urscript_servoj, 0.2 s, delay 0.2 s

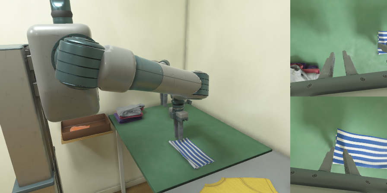R joints 73 -7 -110 63 81 -71 75, 588 117 813, 0 -7 -100, 0 -100 7, 29. L joints 58 49 -64 95 69 -92 41, 614 346 932, 0 0 -100, 0 -100 0, 27. Torso joints 824. Base. Camera 33 -731 1414, 36 87 -33, 92 -39 -3
servoj([1.2806, -0.1238, -1.9165, 1.1024, 1.4133, -1.2369, 1.3153]) # right
rq_move(196) # right
servoj([1.0061, 0.8536, -1.1097, 1.6649, 1.2117, -1.6117, 0.7201]) # left
rq_move(201) # left
set_torso([0.824])
set_base([0.000, 0.000, 0.0000])

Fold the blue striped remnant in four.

servoj([1.2651, -0.1290, -1.9214, 1.0823, 1.4060, -1.2271, 1.3022]) # right
set_base([0.000, 0.000, -0.0002])
